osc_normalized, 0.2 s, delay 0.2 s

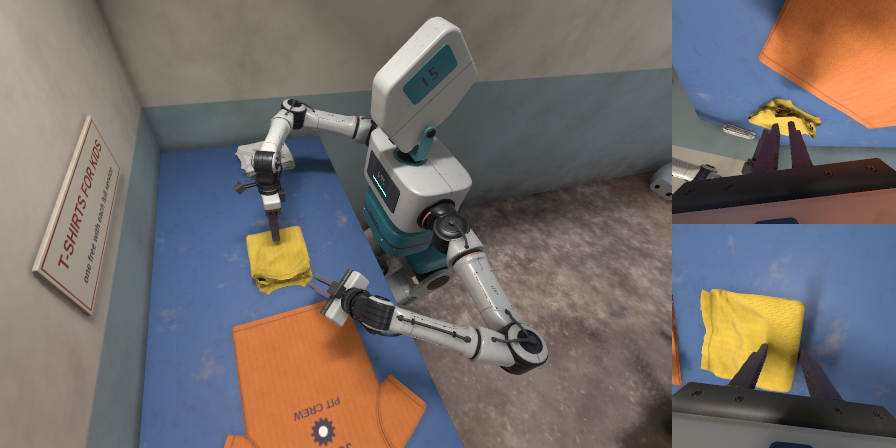R 483 -46 49, 1 14 -99, -4 -99 -14, 60. L 416 203 91, 29 -75 -59, 76 56 -34, 16. Base. Camera 564 619 858, -27 -60 -76, -94 33 8

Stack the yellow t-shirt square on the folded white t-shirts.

[0.002, -0.006, -0.054, 0.000, 0.000, 0.000, 0.06, 0.000, 0.000, 0.000, 0.000, 0.000, 0.000, 0.75, 0.000, 0.000, 0.000]
